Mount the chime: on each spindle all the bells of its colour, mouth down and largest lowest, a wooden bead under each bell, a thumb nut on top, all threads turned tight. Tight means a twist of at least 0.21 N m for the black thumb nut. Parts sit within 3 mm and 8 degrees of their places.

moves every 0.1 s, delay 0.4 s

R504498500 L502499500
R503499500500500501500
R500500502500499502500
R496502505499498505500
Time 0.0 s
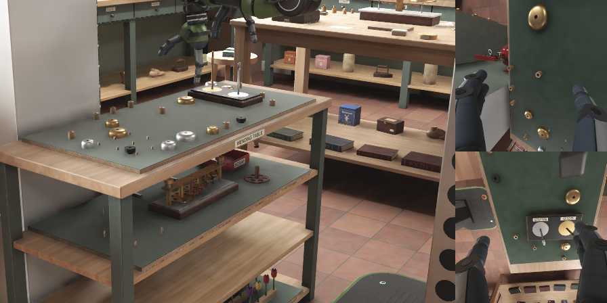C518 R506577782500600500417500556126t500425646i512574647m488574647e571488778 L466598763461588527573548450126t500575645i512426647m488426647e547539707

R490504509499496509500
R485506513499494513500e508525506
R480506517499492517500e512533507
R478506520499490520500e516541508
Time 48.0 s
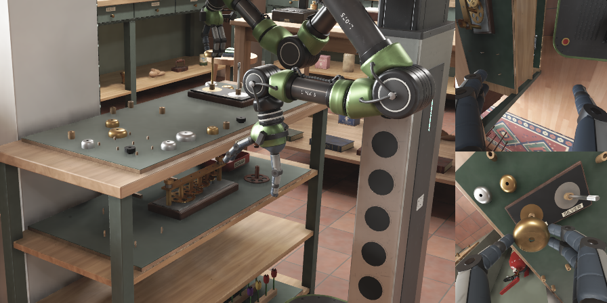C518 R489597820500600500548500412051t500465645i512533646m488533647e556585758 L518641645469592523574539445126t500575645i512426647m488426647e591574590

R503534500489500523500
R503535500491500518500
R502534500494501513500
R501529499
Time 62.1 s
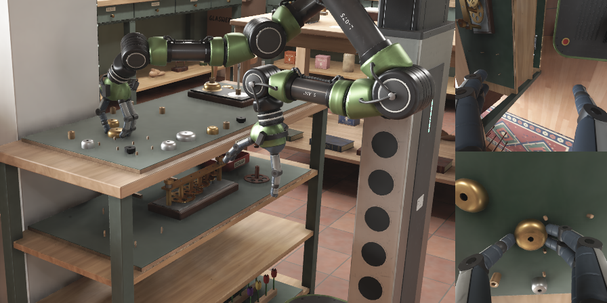C518 R427631700501600499585499448044t500468645i512530647m488528647e526567708 L518641645469592523574539445126t500575645i512426647m488426647e591575590

R529466550500507500500
R534464559501508500500
R537464564501509500500
R539465567501509500500
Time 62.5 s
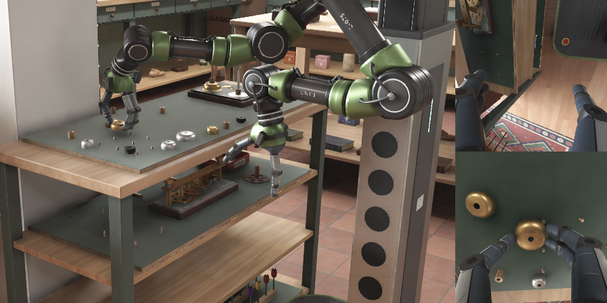C518 R430624706501600499584499446044t500468645i512530647m488528647e530572711 L518641645469592523574539445126t500575645i512426647m488426647e591575590

R540466568500509500500
R541468569500509500500
R541469570500510500500
R541470571501510499500
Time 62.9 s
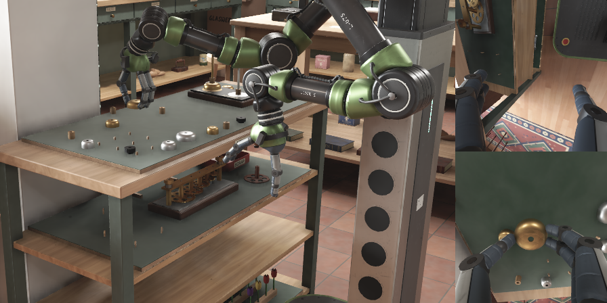C518 R440613726500600500579500439044t500468645i512530647m488528647e537580720 L518641645469592523574539445126t500575645i512426647m488426647e591575591

R541471571501509499500
R541473571501509499500
R541475571500509500500
R541476571500510500500
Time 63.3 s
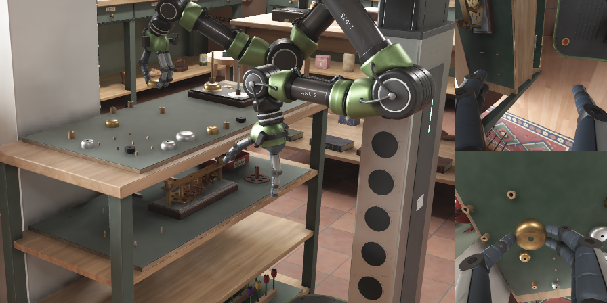C518 R452603749499600499572500431044t500468645i512530647m488528647e543584729 L518641645469592523574539445126t500575645i512426647m488426647e591575591

R542477571500510500500
R542479572500510499500
R542482572501509500500
R542486573501509500500
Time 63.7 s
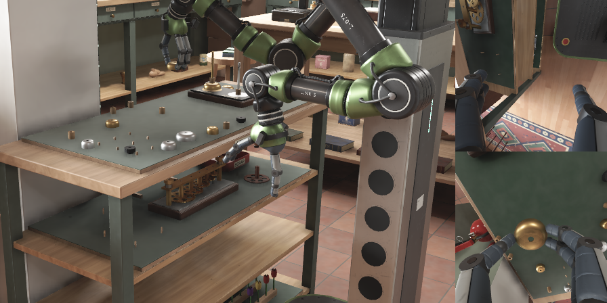C518 R465595773500600500564500424044t500468645i512530647m488528647e546585739 L518641645469592523574539445126t500575645i512426647m488426647e591575591

R541491570501509500500
R538496566500509500500
R532501556500507500500
R525504542
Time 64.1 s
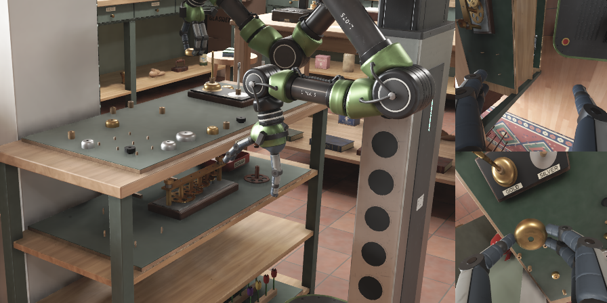C518 R477589797500600500556500417044t500468645i512530647m488528647e549584750 L518641645469592523574539445126t500575645i512426647m488426647e591574590

R517505527
R509503514501501500500
hold
hold
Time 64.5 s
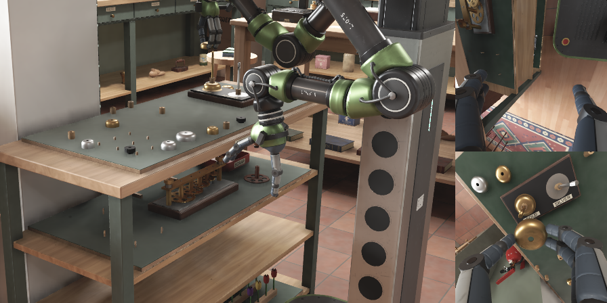C518 R487589817500600499549499413044t500468645i512530647m488528647e552582759 L518641645469592523574539445126t500575645i512426647m488426647e591574590

hold
R501499499
R501500499
R500505498
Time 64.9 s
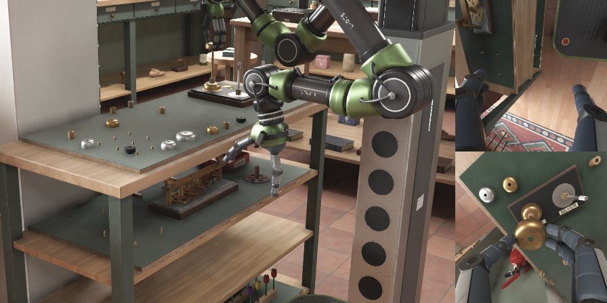C518 R489590821500600500548500412044t500468645i512530647m488528647e553582760 L518641645469592523574539445126t500575645i512426647m488426647e591574590

R499510496
R499514496
R500515497
R501513499
R501511499
R501515499
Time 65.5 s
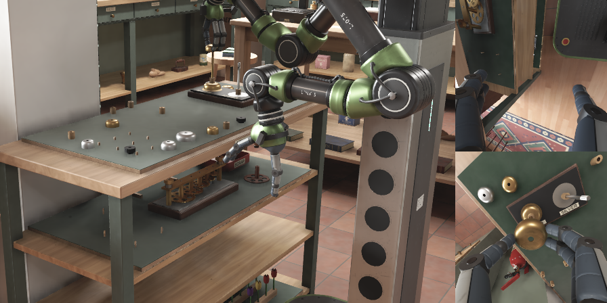C518 R489593820500600500548500412044t500468645i512530647m488528647e554583759 L518641645469592523574539445126t500575645i512426647m488426647e591574590

R501522499
R501529499
R500533500
R501536500
